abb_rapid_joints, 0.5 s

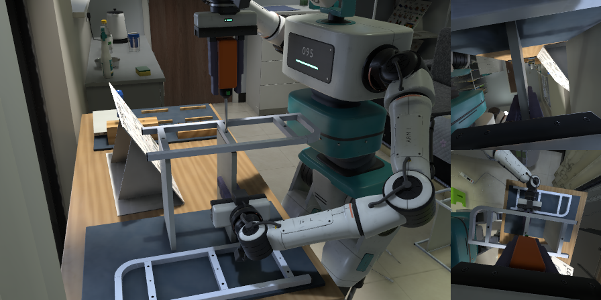R joints 121 -1 -88 69 -61 100 -7, 412 69 389, 0 4 -100, 99 -16 -1, 42. L joints 45 46 -73 80 -20 67 -112, 409 57 136, -18 -98 -3, 98 -18 0, 12. Torso joints 354. Base. Camera 797 914 675, -37 -82 -43, -91 41 0
T_ROB_R: MoveAbsJ [120.7,-1.1,-87.9,69.2,-60.7,99.7,-6.5], vmax, fine, tool0;
T_ROB_R: g_MoveTo 41.9;
T_ROB_L: MoveAbsJ [45.1,46.0,-73.0,79.5,-20.0,67.2,-112.4], vmax, fine, tool0;
T_ROB_L: g_MoveTo 11.9;
Set_torso [354.0];
Set_base [0.0,0.0,0.0];

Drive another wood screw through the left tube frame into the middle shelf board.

T_ROB_R: MoveAbsJ [119.2,-0.8,-89.1,71.2,-61.6,97.8,-5.5], vmax, fine, tool0;
T_ROB_R: g_MoveTo 31.8;
T_ROB_L: MoveAbsJ [45.4,46.2,-72.9,79.9,-20.0,67.0,-112.4], vmax, fine, tool0;
T_ROB_L: g_MoveTo 0.0;
Set_base [-0.1,0.0,0.0];
